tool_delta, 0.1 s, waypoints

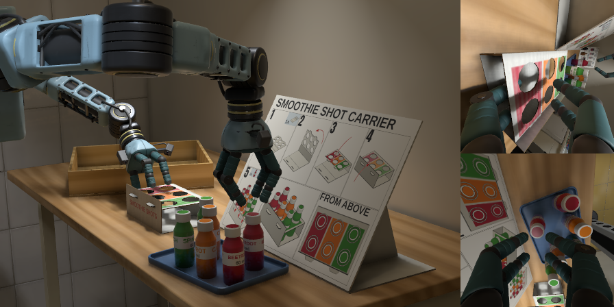R 23 336 1241, 2 100 2, -94 3 -35, 25, tips 19 -21 131, 19 20 131, -19 21 131, -19 -20 131. L -175 415 1582, 40 60 -69, 30 -80 -52, 47, tips 19 31 131, 19 -32 131, -19 -31 132, -19 31 131. Base. Camera 471, -1 21 98, 100 3 0

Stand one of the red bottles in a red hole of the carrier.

R514493500497501501499i500500500m500499500r500500500 L500500500499501500499t500500500i500500500m500500500r500500500 B500500500
